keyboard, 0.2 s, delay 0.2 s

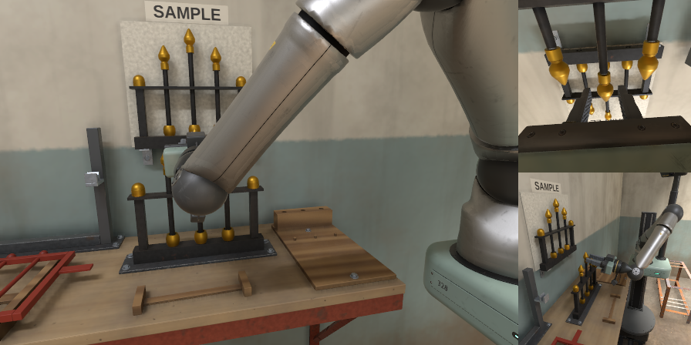R -131 59 611, -22 -18 96, -98 2 -22, 39. Base. Camera 312, 0 19 98, 100 1 0

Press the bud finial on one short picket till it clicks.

> d8 r10 s5 k11 l2 x39
